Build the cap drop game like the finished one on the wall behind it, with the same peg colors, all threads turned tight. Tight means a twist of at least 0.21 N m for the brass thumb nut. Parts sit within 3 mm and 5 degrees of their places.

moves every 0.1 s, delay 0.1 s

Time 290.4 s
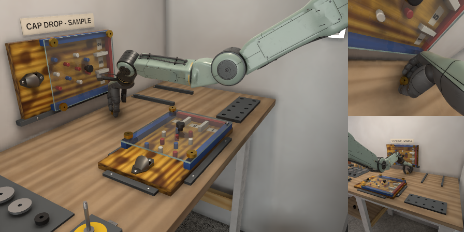C523 R437608524486599504468492594035t520529649i531584650m508583650r487548579e539549463

Rt500506500i500496500m500495500
Rt500505500i500496500m500495500
Rt500505500i500496500m500495500
Rt500500499i500496500m500499499
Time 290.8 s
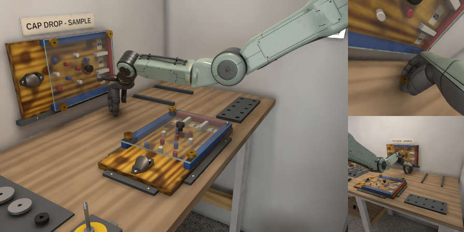C523 R437608524486599504468492594023t520536649i531579650m508577650r487548579e539549463

R500501500t500502499i501500500m500498499
Rt500508498i500499500m500496499r500500499
Rt501513497i499497499m500494498r500500497
R500500500t501515496i499494498m500493497r500500496
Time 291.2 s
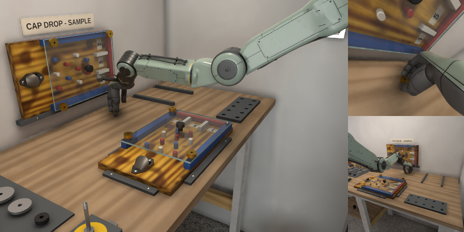C523 R437608524486599504468492594022t520537649i531578650m508577650r487548579e539549463

hold
Rr500500497
R500498500r500500497
R500495500r500500497
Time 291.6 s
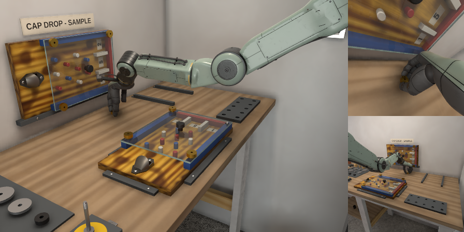C523 R437609524486599504468492594020t520538649i531577650m508576650r487549575e539549463

R500492500r500501497
R500490500
R500491500r500501497
hold
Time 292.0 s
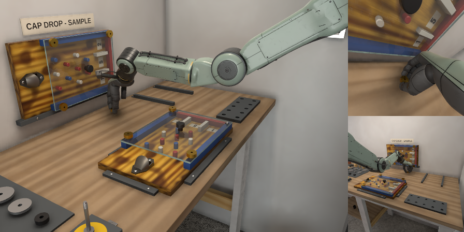C523 R437605524486599504468492594020t520538649i531577650m508576650r487549571e539549463

Rr500501497
hold
R500499500
R501493500r500501499
R501484500
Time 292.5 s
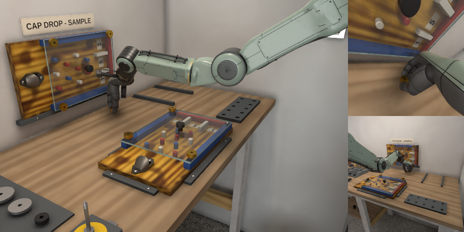C523 R437605524486599504468492594020t520538649i531577650m508576650r486551568e539549463

R503475500500499500500
R508468500500498500500
R516469499500495500500
R523476499500491500500
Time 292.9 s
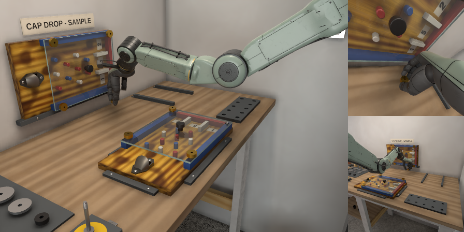C523 R439595524486599504467492594020t520538649i531577650m508576650r486551567e540551463

R527483499500489499500
R533488499500486499500
R539493498500484500500
R544497498499483500500
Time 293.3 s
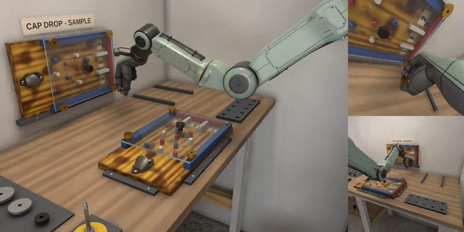C523 R450586524485599502452491587020t520538649i531577650m508576650r486551567e550561463

R545499497499483499500
R545501498500483499500
R545502498500483499500
R543501498499483499500
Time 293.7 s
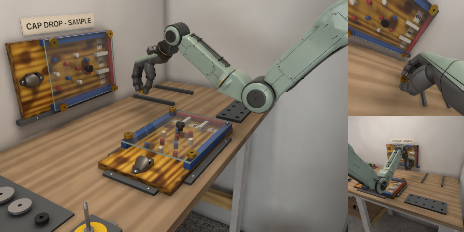C523 R469585523485599499431491572020t520538649i531577650m508576650r486551567e566572464

R539500498499485500500
R533501498499488500500
R526501499499491499500
R515500500499494499500t499513497
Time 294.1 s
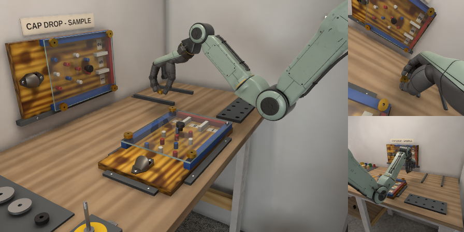C523 R486585521486599496417491555020t520538649i531577650m508576650r486551567e577578464

R506501500
hold
hold
hold
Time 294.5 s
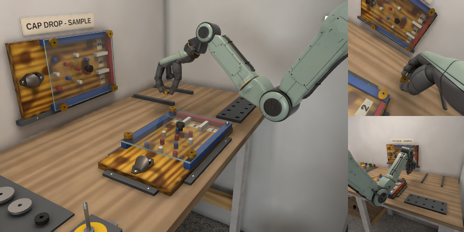C523 R490585521487599494414492551020t519537649i531577649m508576650r486551567e580579465

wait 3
R500500500
hold
R500500500t501513496
hold
B498500500
B491500500
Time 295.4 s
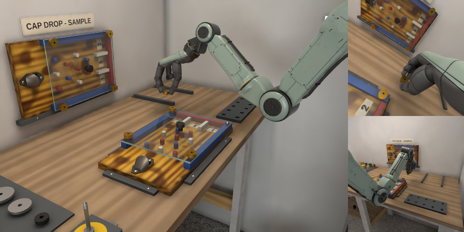C523 R490585521487599494414492551020t519538649i531577649m508577650r486551567e579579465

B479500500
B466500500
B456500500
B450500500
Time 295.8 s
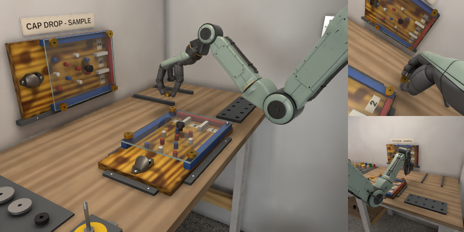C523 R493586514487599493414492551020t519538649i531577649m508577650r486551567e582579457

B447500500
B449500500
B455500500
B464500500
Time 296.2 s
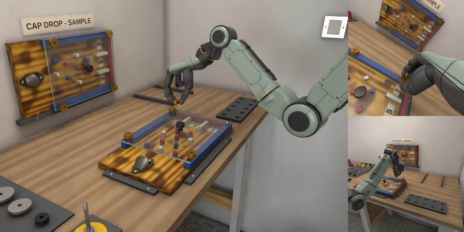C523 R500585492487599494414492551020t519538649i531577649m508576650r486551567e590579436

B476500500
B489500500
hold
hold
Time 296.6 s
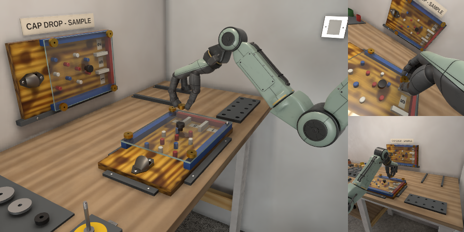C523 R504585481487599494414491551020t519538649i531577649m508576650r486551567e593579425

hold
hold
R507495498500498500500
R515493499500495500500
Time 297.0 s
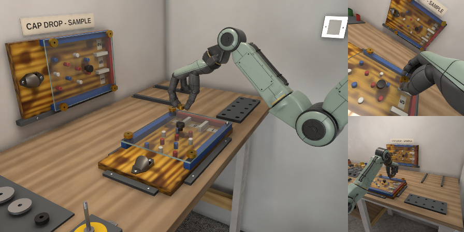C523 R504585482487599494414492551020t519538649i531577649m508576650r486551567e593579425

R528495499500491500500
R538498498500486500500
R545499497500483500500t502513496m499493498
R548500496500482500500
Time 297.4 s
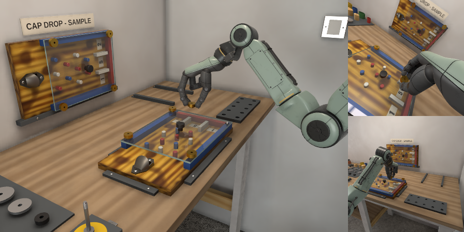C523 R515584481488599493408491539020t519538649i531577649m508576650r486551567e599580426

R549502496500482500500
R547505497499482499500
R540512498499485499500
R530520498499489499500
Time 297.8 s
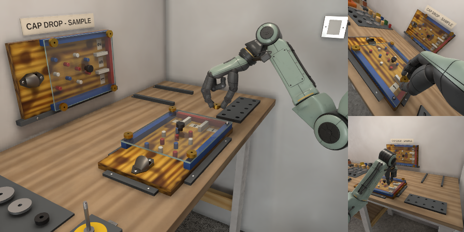C523 R536584479489599491401491513020t520538649i531577649m507576650r486551567e608583427

R517522498499494499500
R505520499
R500512500
hold
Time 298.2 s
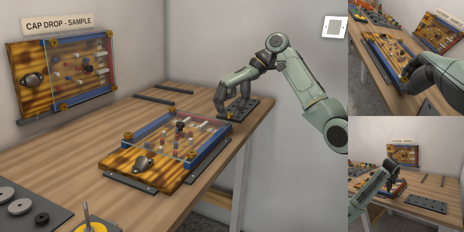C523 R544593478491599489400491503020t520538649i531577649m507576650r486551567e613585424

hold
hold
R498500501502500500500
R497500501502500499500
R498500500501500499500
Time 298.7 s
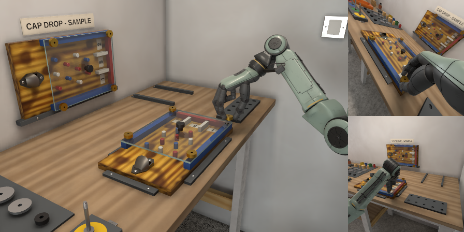C523 R544594479491599490400491503020t520538649i531577649m507576650r486551567e613585423

R499500500t500513497
hold
hold
R499501500501500500500
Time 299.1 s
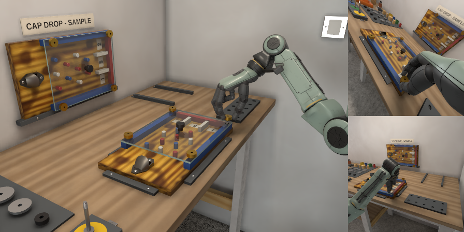C523 R544594479492599491400492503020t520538649i531577649m507576650r486551567e613585424

R499502500
R500503500
R500504500
R500504500
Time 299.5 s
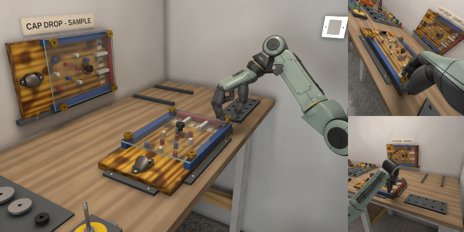C523 R543595479492599491400492503020t520538649i531577649m507576650r486551567e613585423

R500503500
hold
hold
hold
